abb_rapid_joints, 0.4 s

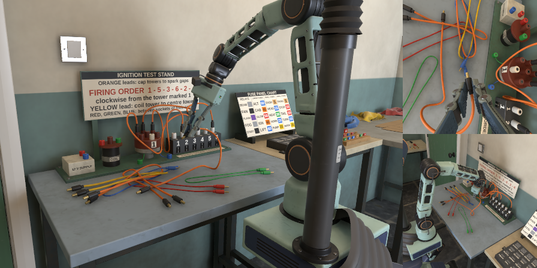R joints 8 6 2 109 27 57 43, 492 60 145, 23 36 -91, 84 40 37, 13. Torso joints 164. Base. Camera -398 655 387, 79 -57 -23, -58 -81 2
MoveAbsJ [7.6,5.5,1.9,109.2,26.7,56.5,43.1], vmax, fine, tool0;
g_MoveTo 13.4;
Set_torso [163.8];
Set_base [0.0,0.0,0.0];

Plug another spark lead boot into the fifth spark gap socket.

MoveAbsJ [14.9,4.0,-0.9,110.9,34.1,45.8,0.2], vmax, fine, tool0;
g_MoveTo 0.0;
